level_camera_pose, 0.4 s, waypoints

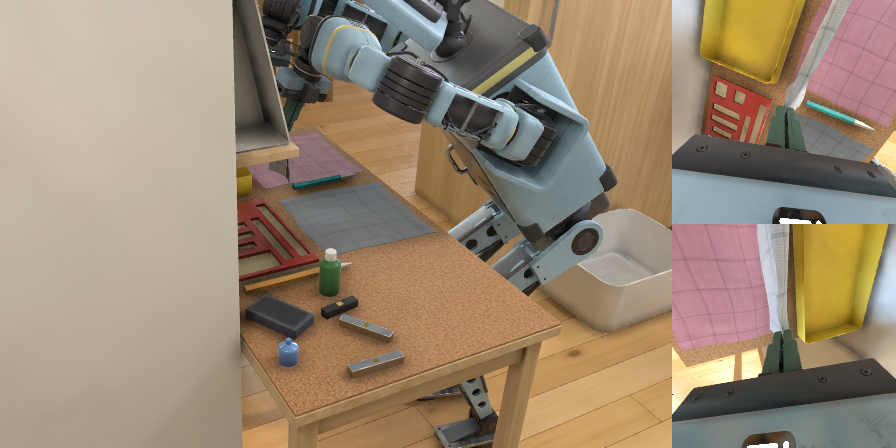R -164 633 1714, -28 95 -15, -77 -32 -56, 2. L -80 633 1519, -34 94 0, 78 28 56, 2. Base. Camera 796, 2 50 87, 100 -4 0
R459658679472595485423468444002 L480658630466594500578528556002 B500500500

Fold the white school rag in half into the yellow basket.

R449659683462592491427464441000 L472659636461592496573534559000
